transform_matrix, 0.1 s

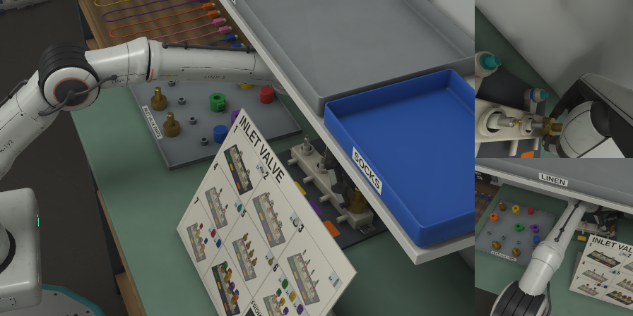R 840 -159 62, -13 -58 -80, 97 -25 2, 16, tips 18 39 176, 22 90 178, 9 62 95, -14 58 84, -30 58 76. Base. Camera 407 -1131 1130, 14 72 -68, 98 -22 -3
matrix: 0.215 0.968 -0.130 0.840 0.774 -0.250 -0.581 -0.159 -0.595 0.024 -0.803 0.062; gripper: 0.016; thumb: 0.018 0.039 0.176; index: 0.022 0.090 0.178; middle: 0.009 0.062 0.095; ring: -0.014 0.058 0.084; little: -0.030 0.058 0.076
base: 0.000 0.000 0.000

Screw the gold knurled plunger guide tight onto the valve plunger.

matrix: 0.222 0.965 -0.139 0.838 0.770 -0.261 -0.582 -0.160 -0.598 0.022 -0.801 0.062; gripper: 0.001; thumb: 0.025 0.059 0.171; index: 0.024 0.073 0.173; middle: 0.009 0.062 0.091; ring: -0.015 0.059 0.080; little: -0.030 0.059 0.073
